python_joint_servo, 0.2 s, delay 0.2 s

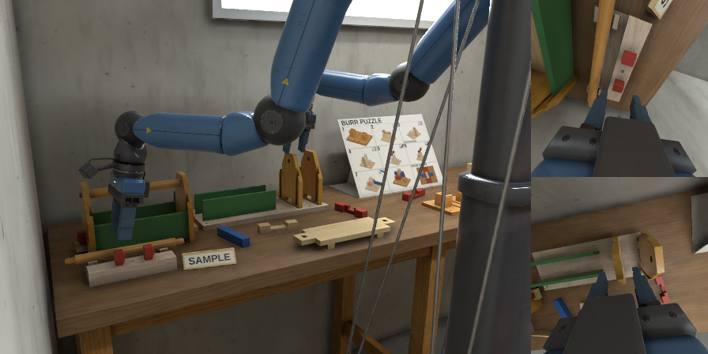R joints -23 31 65 -6 -81 21, 638 0 203, 28 1 -96, 4 -100 0, 46. L joints 47 11 80 -8 -83 -128, 369 570 110, -1 19 -98, -99 -16 -2, 42. Torso joints 845. Base. Camera -584 664 457, 88 -41 -24, -42 -91 0
right.servo_j([-0.406, 0.547, 1.136, -0.101, -1.422, 0.366])
right.gripper.move(0.046)
left.servo_j([0.821, 0.200, 1.389, -0.138, -1.457, -2.226])
left.gripper.move(0.042)
torso.move(0.845)
base.move(0.000, 0.000, 0.000)

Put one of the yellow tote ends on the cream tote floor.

right.servo_j([-0.405, 0.546, 1.137, -0.100, -1.420, 0.365])
left.servo_j([0.809, 0.210, 1.320, -0.149, -1.385, -2.322])
